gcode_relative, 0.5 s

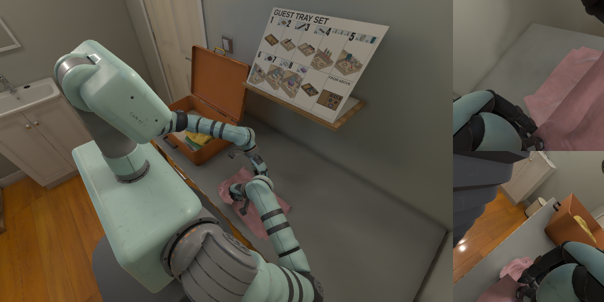R 282 8 89, 0 3 -100, -4 100 3, 0, tips 13 40 101, 18 48 104, 4 45 103. L 428 24 88, 0 -2 -100, -7 100 -2, 0, tips 15 -37 102, 18 -48 105, 2 -47 105. Base. Camera 3 -339 836, 41 56 -72, 76 -64 -7

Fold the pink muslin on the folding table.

T1 G91 G1 X0.4 Y-0.3 Z61.0 A2.3 B0.5 C-1.1 S0.0
T2 G91 G1 X1.1 Y-0.2 Z61.4 A-2.1 B-0.1 C-0.1 S0.0
